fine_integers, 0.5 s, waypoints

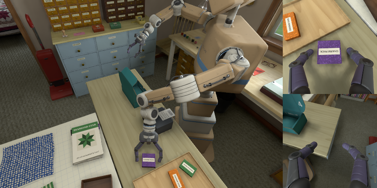R 587 -176 144, 48 56 -67, 76 -65 0, 70, tips 0 -43 146, 0 43 147. L 364 589 15, -8 61 -79, 99 12 0, 93, tips 0 55 146, 0 -55 147. Base. Camera 353 914 781, 10 -71 -70, -99 -15 0
58733,-17556,14365,-23605,-10930,-10484,7015,0,-4347,14625,0,4328,14669,36376,58925,1478,-17098,-19297,-5901,9348,0,5546,14648,0,-5462,14668,0,0,0

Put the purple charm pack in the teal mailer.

58756,-17593,14317,-23612,-10933,-10467,7031,0,-4330,14624,0,4234,14630,36413,58846,1451,-17117,-19320,-5905,6820,0,4246,14648,0,-4100,14665,-1,3,2
